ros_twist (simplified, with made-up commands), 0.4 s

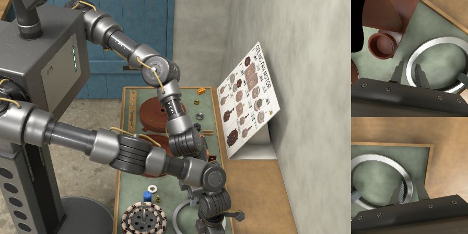R 677 -175 36, -1 1 -100, 57 -82 -1, 31. L 582 -37 37, 0 0 -100, 56 -83 0, 30. Base. Camera 761 -950 1294, -19 70 -69, 95 30 4

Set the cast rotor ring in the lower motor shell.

right_twist: {linear: {x: -0.001, y: 0.001, z: -0.009}, angular: {x: -0.01, y: -0.01, z: 0.00}}
right_gripper: {position: 0.028}
left_twist: {linear: {x: -0.001, y: 0.000, z: -0.009}, angular: {x: 0.00, y: 0.00, z: 0.00}}
left_gripper: {position: 0.030}
cmd_vel: {linear: {x: 0.000, y: 0.000}, angular: {z: 0.000}}
